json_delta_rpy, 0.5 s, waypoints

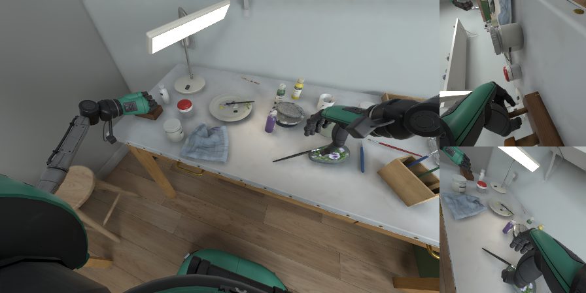R 485 -117 145, 0 10 -99, 84 54 6, 50, tips 15 14 124, 21 79 125, 4 79 125, -12 80 122, -27 82 109. L 591 492 64, 85 24 -48, -29 96 -4, 14, tips 15 -26 125, 15 -68 126, 7 -42 72, -10 -40 64, -21 -39 58. Base. Camera 145 25 506, 56 22 -80, 30 -95 -5

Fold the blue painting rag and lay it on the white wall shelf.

{"right": {"position": {"x": 0.2, "y": -0.3, "z": -0.2}, "thumb": {"thumb_x": -0.1, "thumb_y": 0.2, "thumb_z": -0.2}, "index": {"index_x": 0.0, "index_y": 0.1, "index_z": -0.1}, "middle": {"middle_x": 0.0, "middle_y": 0.7, "middle_z": -0.3}, "ring": {"ring_x": 0.0, "ring_y": -0.2, "ring_z": 0.0}, "little": {"little_x": 0.1, "little_y": -0.1, "little_z": 0.0}}, "left": {"position": {"x": -48.3, "y": -26.4, "z": 31.7}, "rotation": {"roll": -8.5, "pitch": 11.0, "yaw": 7.1}, "grip": 0.15, "thumb": {"thumb_x": -0.2, "thumb_y": -0.2, "thumb_z": 0.0}, "index": {"index_x": -0.1, "index_y": 0.2, "index_z": -0.1}, "middle": {"middle_x": -1.0, "middle_y": -1.7, "middle_z": 2.5}, "ring": {"ring_x": 0.0, "ring_y": 0.3, "ring_z": 1.2}, "little": {"little_x": 0.1, "little_y": -0.4, "little_z": 0.5}}, "base": {"forward": 0.0, "left": 0.1, "turn_left": 0.0}}
